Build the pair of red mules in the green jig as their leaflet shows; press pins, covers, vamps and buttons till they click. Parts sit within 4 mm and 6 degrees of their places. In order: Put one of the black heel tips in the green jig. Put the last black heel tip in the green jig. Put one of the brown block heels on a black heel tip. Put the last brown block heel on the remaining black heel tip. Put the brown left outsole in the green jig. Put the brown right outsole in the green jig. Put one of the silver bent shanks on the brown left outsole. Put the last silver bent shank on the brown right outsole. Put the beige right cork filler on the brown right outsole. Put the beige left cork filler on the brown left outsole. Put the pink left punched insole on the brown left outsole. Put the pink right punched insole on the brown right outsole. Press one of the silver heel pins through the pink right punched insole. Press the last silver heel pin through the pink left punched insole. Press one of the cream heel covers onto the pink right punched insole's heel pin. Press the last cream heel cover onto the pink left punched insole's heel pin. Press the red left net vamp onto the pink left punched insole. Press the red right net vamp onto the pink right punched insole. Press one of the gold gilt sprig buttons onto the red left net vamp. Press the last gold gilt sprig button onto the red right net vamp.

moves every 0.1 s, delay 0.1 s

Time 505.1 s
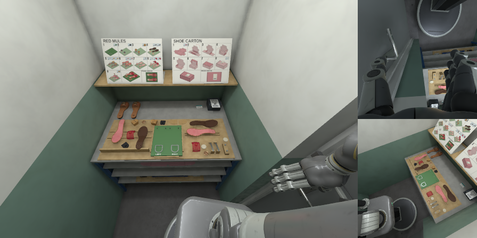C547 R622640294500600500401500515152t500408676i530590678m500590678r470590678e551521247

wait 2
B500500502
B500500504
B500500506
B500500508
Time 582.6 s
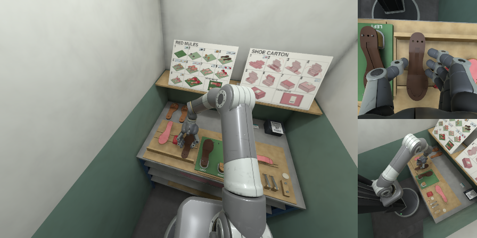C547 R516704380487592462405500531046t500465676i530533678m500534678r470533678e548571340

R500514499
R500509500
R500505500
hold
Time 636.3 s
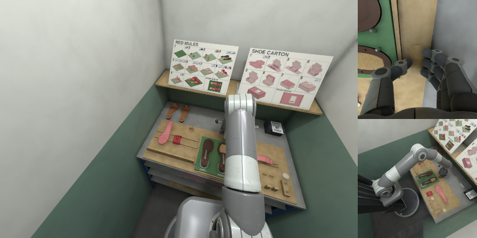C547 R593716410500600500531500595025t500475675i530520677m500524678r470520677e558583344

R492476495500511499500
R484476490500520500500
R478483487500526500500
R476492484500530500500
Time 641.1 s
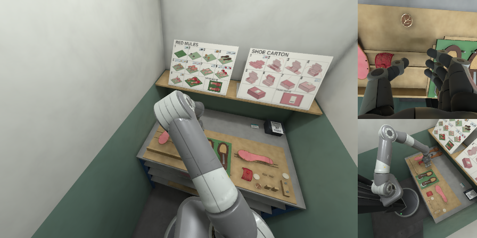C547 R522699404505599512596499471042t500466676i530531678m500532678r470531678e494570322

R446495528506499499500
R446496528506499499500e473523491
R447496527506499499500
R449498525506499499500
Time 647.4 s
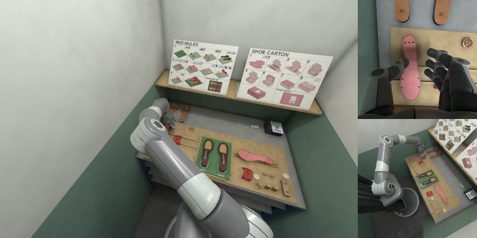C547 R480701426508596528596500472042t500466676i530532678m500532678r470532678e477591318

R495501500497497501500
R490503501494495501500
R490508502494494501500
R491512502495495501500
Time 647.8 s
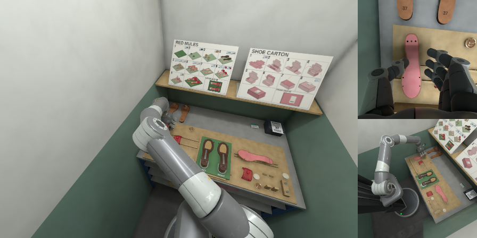C547 R477702426506597523597499477042t500466676i530532678m500532678r470532678e479594322

R495513501497497500500
R499512500499499500500
R500512499
R500512500
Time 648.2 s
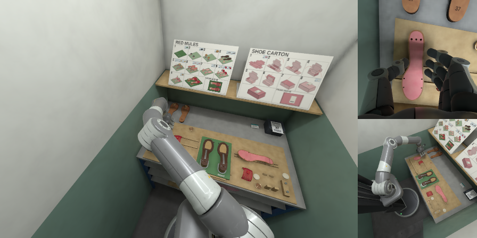C547 R475707426506598519598498480042t500466676i530532678m500532678r470532678e480598324

R500512500
R500510500
hold
R500501500
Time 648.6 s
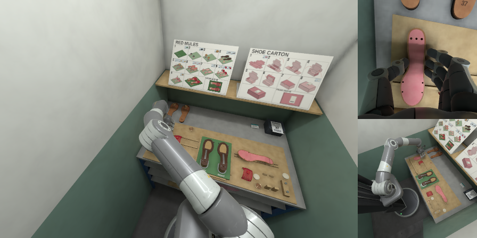C547 R475713426505598519598499480042t500466676i530532678m500532678r470532678e481601325

Rt500504500i500495500m500495500r500496500
R500500500t500512500i500488500m500487500r500489500
Ri500488500r500489500
Rt500512500i500489500m500493500r500497500
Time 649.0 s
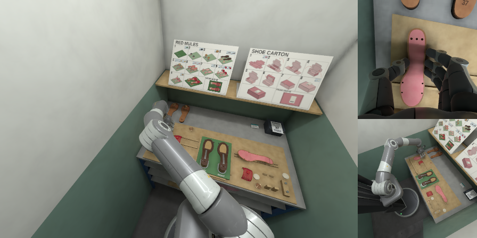C547 R475713426505598519598499480028t500473676i530524678m500524679r470526678e481601325

Rt500502499i500499499m500500499r500500499
Rt500503498m500500499r500499499
Ri500500498
Rt500504498i500499499m500499499r500498500
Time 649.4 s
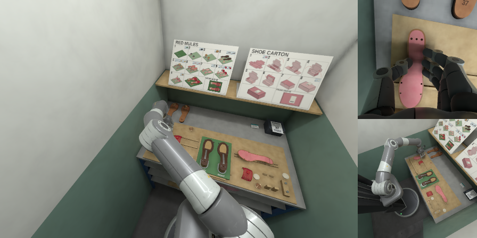C547 R475713426505598519598499480022t500476676i530521678m500521678r470525678e481601325

Rm500498499
Rt500505498i500499500r500497499
Rt500506498i500498500m500497499
R500499500t500507497r500496499
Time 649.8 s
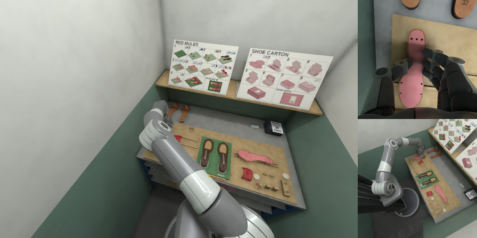C547 R475713426505598519598499480022t500476675i530520677m500522678r470524677e481601325

R501490500i500498499m500496499
R502480499500498500500t500508497r500496499
R507469494501490500500
R514465487501481500500
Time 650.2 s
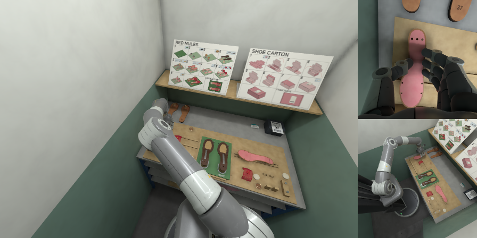C547 R477705425504598520599499487021t500478674i530518676m500522678r470524677e481593323

R521474482502473500500
R526490478502467500500
R527498477502465501500e536458503
R527497477502465501500e545461506
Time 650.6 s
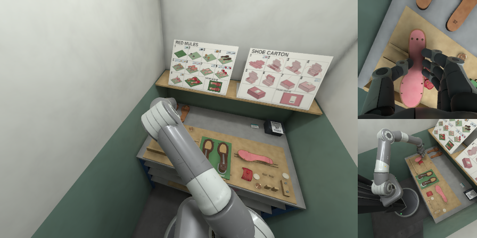C547 R485698418495597523596499527021t500478674i530518676m500522678r470524677e488575321

R527496477502465501500e553465509
R527496478502464502500e557472511
R527498478502464503500
R527497478501465503500
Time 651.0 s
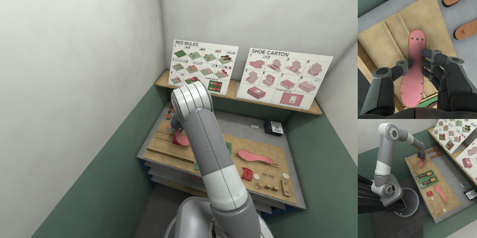C547 R498696406479596520563498578021t500478674i530518676m500522678r470524677e517558326

R527497479500465503500
R527497479500464503500
R528498478500464504500
R528498479499464504500
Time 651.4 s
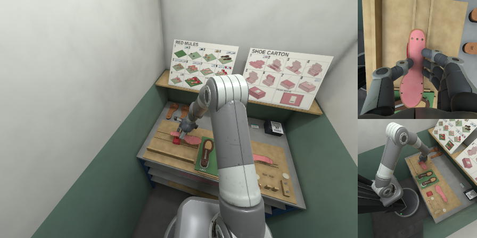C547 R508695397468594509520497598021t500478674i530518676m500522678r470524677e534554327

R527498479499464503500
R526499479498465503500
R527499479497465503500
R527499479497464503500
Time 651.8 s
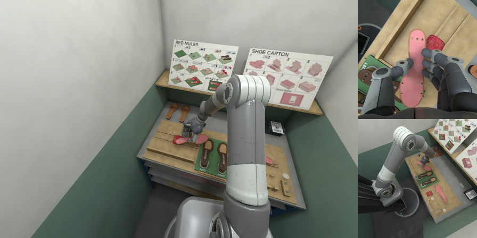C547 R520694387464593490465497594021t500478674i530518676m500522678r470524677e549555329

R526498479497464502500
R526498479497465502500e506507505
R526499479496466501500
R524502481496467501500
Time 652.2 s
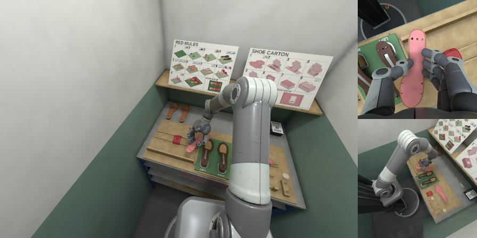C547 R533693376474591467418497557021t500478674i530518676m500522678r470524677e555559331

R519511484497473500500
R514520488497480500500
R508520493498488500500
R503516498
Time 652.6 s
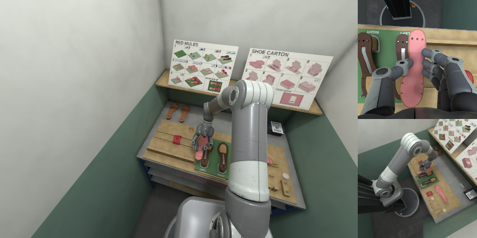C547 R539699371485589457404497528021t500478674i530518676m500522678r470524677e556564334

R501508499
hold
R500500500
hold
R501500500
R507500498
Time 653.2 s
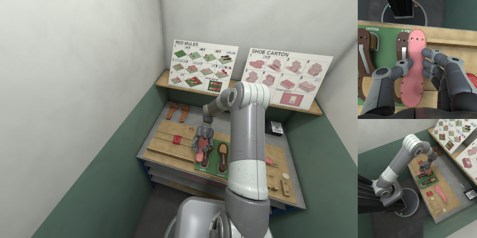C547 R539701371485589457404498528021t500478674i530518676m500522678r470524677e556565336

R514501495501500500500
R519502493502500500500
R520504493
R514506496
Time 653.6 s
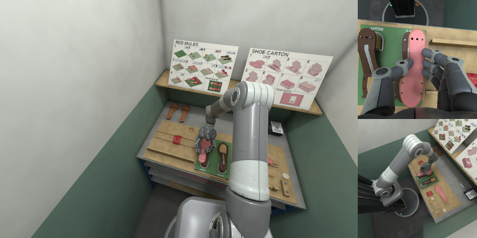C547 R545702369485590458404497528021t500478674i530518676m500522678r470524677e559564334

R506508499
R501508500
R500507500501501499500
hold
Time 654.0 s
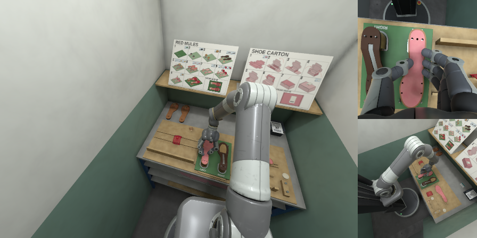C547 R548705368485590459404497528021t500478674i530518676m500522678r470524677e561566335

R500501500
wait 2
Rt500505498i500501500m500496498r500497499
Rt500498500i500506501m500502499r500501500
Rt500491501i500512502m500507500r500506501
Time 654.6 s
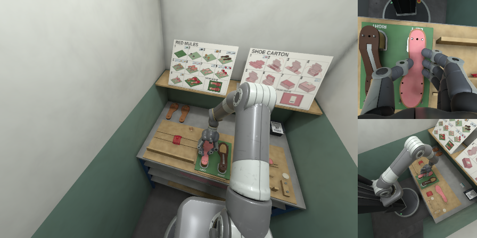C547 R548706368486590460404497529021t500478674i530518676m500522678r470524677e561566335

Rt500489502i500512502m500509501r500508501
Rt500490501r500508501
Rr500504500
Rr500501500
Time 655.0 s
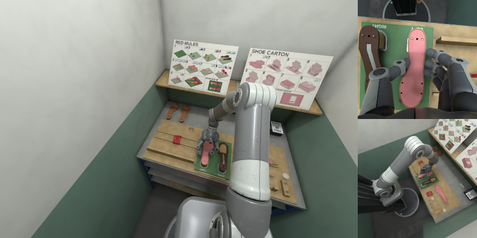C547 R548706368486590460404498529038t500469676i530530678m500530678r470531678e561566335

Rt500499500
R500495500
R501486500
R511479499501505500500
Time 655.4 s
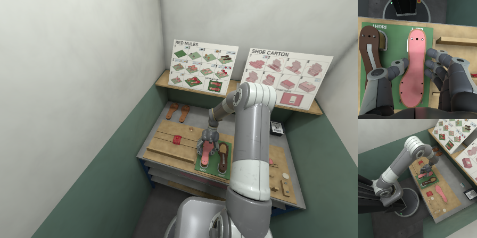C547 R548705368486590460404498529042t500466676i530531678m500531678r470532678e561565335

R528476497504513499500
R544481496507520497500
R554491495509525495500
R558498495509528494500
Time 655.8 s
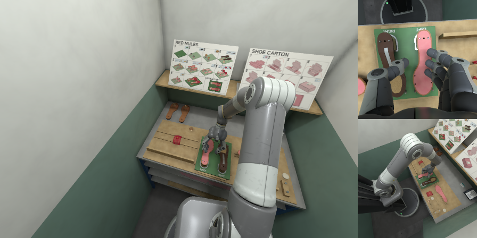C547 R563696367481594471413498549042t500466676i530531678m500531678r470532678e568554324

R560499495508529493500
R560499495507528492500e511490485
R559499495506528491500
R558499496505528489500
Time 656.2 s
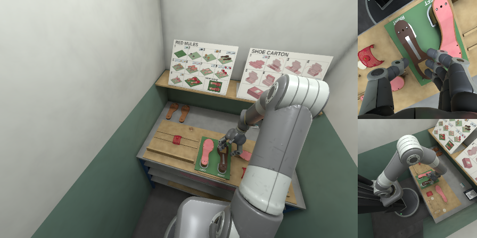C547 R589696365483598491443498582042t500466676i530531678m500531678r470532678e575549317

R558499496504528489500
R558499496504528489500
R558500496502528488500
R556500497501527488500
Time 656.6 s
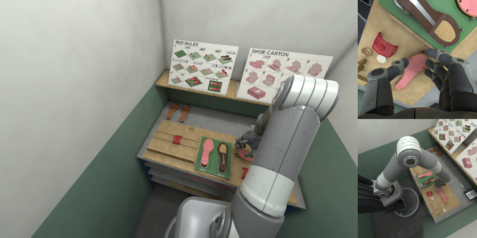C547 R616695364498600501483499599042t500466676i530531678m500531678r470532678e577550317

R555500499500526489500
R549504498499524490500
R538509499498519492500
R524513500498512494500
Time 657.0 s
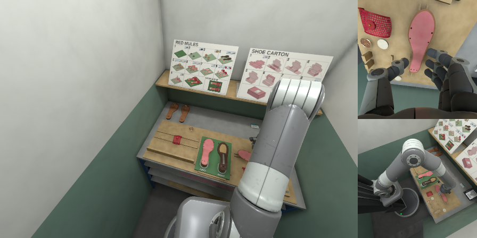C547 R637696362511599499518499598042t500466676i530531678m500531678r470532678e577555322

R512514500499505496500
R504511500500501498500
hold
R499501501500500500500
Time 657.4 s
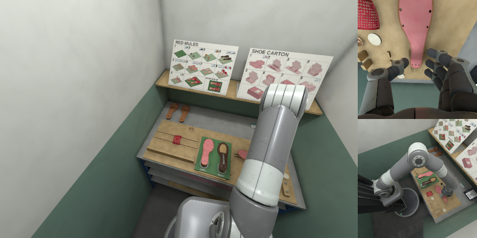C547 R645701362516599496530499595042t500466676i530531678m500531678r470532678e577561327

hold
hold
R499506500
R499513501
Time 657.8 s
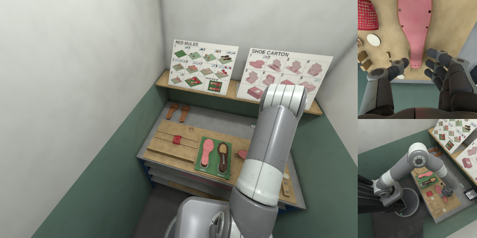C547 R645702362516599496530499595042t500466676i530531678m500531678r470532678e577562327

R500519501
R501520501
R501517500
R500511500
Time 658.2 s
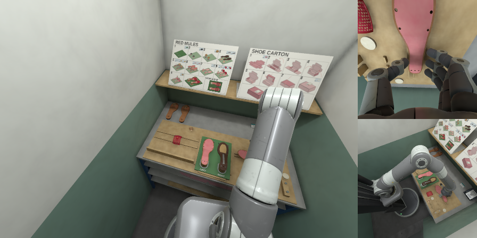C547 R644710363516599495530499595042t500466676i530531678m500531678r470532678e580567330

R499505500500500501500
R500501500
hold
Rt500504500i500495500m500495500r500496500
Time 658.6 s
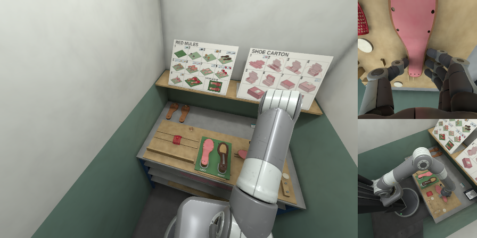C547 R645712363516599495530500595042t500466676i530531678m500531678r470532678e581568330

Rt500512500i500488500m500487500r500488500
Ri500487500r500488500
Rt500501500i500493500m500497500r500492500
Rt500501499i500499499m500500499r500501499
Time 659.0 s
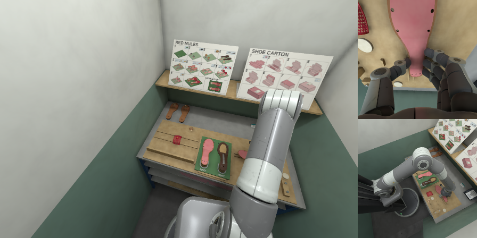C547 R645711363516599496530499595024t500475676i530523679m500522679r470522679e581568330

Rt500502498i500500498m500501498r500502498
Rm500499499
Rt500503499i500499499r500500499
Rt500503499i500498499r500499500
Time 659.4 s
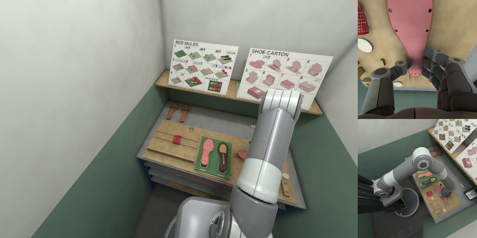C547 R645712363516599496530500595023t500476674i530523677m500522677r470523677e581568330

Rt500504499m500498499
Ri500497499r500498500
Rt500505498m500497499
Rt500506498i500496499
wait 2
Rt500504498i500498499m500498499
Rt500498500i500502500m500503500r500503500
Rt500492502i500507501m500508501r500507501
Rt500490502i500508501m500509501r500508501
Rt500490502i500508501
